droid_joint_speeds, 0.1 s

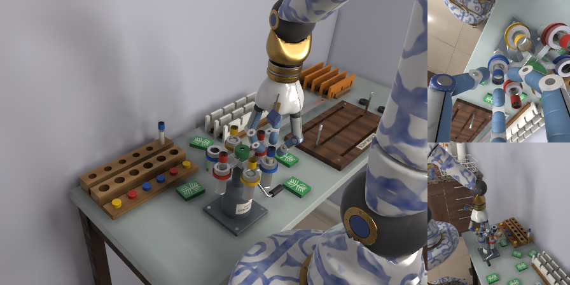R joints 13 -2 -13 133 -1 48 -24, 323 -128 211, 0 0 -100, 100 -2 0, 28, tips 0 -22 147, 19 11 147, -19 11 147. Torso joints 534. Base. Camera -12 408 653, 55 -60 -58, -71 -70 5

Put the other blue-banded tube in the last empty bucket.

[-0.03, -0.21, 0.04, -0.38, -0.04, 0.58, 0.08, 0.81, 0.000, 0.000, 0.000, 0.000, 0.000, 0.000, 0.000, 0.000, 0.000, 0.000, 0.000, 0.000, 0.00]
